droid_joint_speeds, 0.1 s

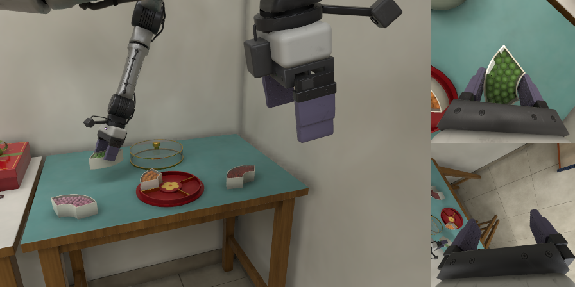R joints 49 21 -61 83 -121 82 -2, 557 -62 1219, 5 26 -96, 79 -60 -12, 94. L joints -50 15 -39 71 12 -9 109, -222 93 892, -4 -43 -90, -100 8 1, 63. Torso joints 738. Base. Camera 736 -409 1317, -62 70 -35, 74 67 1

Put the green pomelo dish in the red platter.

[0.00, 0.00, 0.00, -0.01, 0.00, -0.01, -0.01, 0.00, -0.04, 0.27, 0.17, 0.56, 0.18, -0.15, 0.45, 0.38, 0.004, 0.000, 0.000, 0.00]
